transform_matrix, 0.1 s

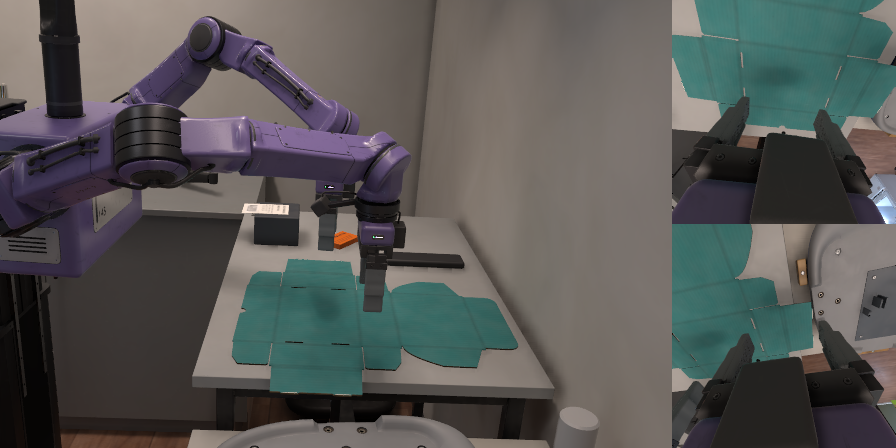R 614 -195 155, 0 0 -100, 7 -100 0, 94. L 532 20 165, 0 0 -100, 0 -100 0, 94. Base. Camera 579 -1174 603, -3 94 -33, 100 5 6
right matrix: 0.998 0.068 0.000 0.614 0.068 -0.998 -0.003 -0.195 0.000 0.003 -1.000 0.155; gripper: 0.094
left matrix: 1.000 0.000 0.001 0.532 0.000 -1.000 0.000 0.020 0.001 0.000 -1.000 0.165; gripper: 0.094
base: 0.000 0.000 0.000

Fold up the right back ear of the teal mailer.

right matrix: 0.998 0.068 -0.001 0.614 0.068 -0.998 -0.002 -0.195 -0.001 0.002 -1.000 0.152
left matrix: 1.000 0.005 -0.001 0.536 0.005 -1.000 -0.010 0.024 -0.001 0.010 -1.000 0.162
